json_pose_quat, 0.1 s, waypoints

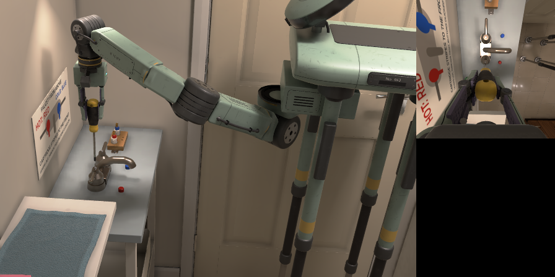R 759 85 262, 0 0 -100, -99 -11 0, 31. Camera 331 1394 954, 6 -87 -49, -99 -10 6
{"arm": {"position": [0.759, 0.085, 0.262], "rotation": [0.002, 0.743, -0.669, -0.001], "gripper": 0.031}}

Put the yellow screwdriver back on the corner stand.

{"arm": {"position": [0.771, 0.094, 0.272], "rotation": [0.009, 0.452, -0.892, -0.017], "gripper": 0.021}}
